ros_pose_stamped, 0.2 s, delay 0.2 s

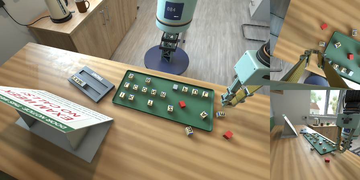R 778 367 58, 0 0 -100, 28 -96 0, 27. Camera 1179 107 592, -51 -23 -83, -33 94 -5
pose: {position: {x: 0.7782, y: 0.3671, z: 0.0576}, orientation: {x: -0.990, y: -0.144, z: -0.002, w: 0.000}}
gripper: {position: 0.0267}

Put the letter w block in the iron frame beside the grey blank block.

pose: {position: {x: 0.7877, y: 0.3076, z: 0.0892}, orientation: {x: -0.999, y: -0.041, z: 0.003, w: -0.001}}
gripper: {position: 0.0171}
